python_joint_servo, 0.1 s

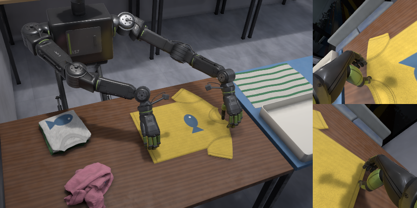R joints 80 -22 -92 37 -130 67 -112, 589 182 51, -1 1 -100, 100 1 -1, 42, tips 15 18 124, 21 75 125, 4 75 125, -12 76 122, -28 78 109. L joints 51 53 -24 50 64 -63 -20, 582 564 48, 0 0 -100, -100 -2 0, 41, tips 15 -19 125, 21 -75 125, 4 -76 126, -12 -76 122, -28 -78 109. Torso joints 334. Base. Camera 1447 -198 1138, -67 30 -68, 36 93 6
right.servo_j([1.401, -0.387, -1.607, 0.648, -2.271, 1.161, -1.948])
right.gripper.move(0.042)
right.move_thumb(0.015, 0.018, 0.124)
right.move_index(0.021, 0.075, 0.125)
right.move_middle(0.004, 0.075, 0.125)
right.move_ring(-0.012, 0.076, 0.122)
right.move_little(-0.028, 0.078, 0.109)
left.servo_j([0.881, 0.921, -0.423, 0.877, 1.112, -1.095, -0.348])
left.gripper.move(0.041)
left.move_thumb(0.015, -0.019, 0.125)
left.move_index(0.021, -0.075, 0.125)
left.move_middle(0.004, -0.076, 0.126)
left.move_ring(-0.012, -0.076, 0.122)
left.move_little(-0.028, -0.078, 0.109)
torso.move(0.334)
base.move(0.000, 0.000, 0.000)

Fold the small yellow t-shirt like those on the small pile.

right.servo_j([1.365, -0.390, -1.560, 0.638, -2.337, 1.164, -1.960])
right.move_thumb(0.015, 0.017, 0.125)
left.servo_j([0.860, 0.909, -0.421, 0.864, 1.115, -1.066, -0.357])
left.gripper.move(0.042)
left.move_thumb(0.015, -0.018, 0.125)
left.move_index(0.021, -0.076, 0.126)
torso.move(0.335)
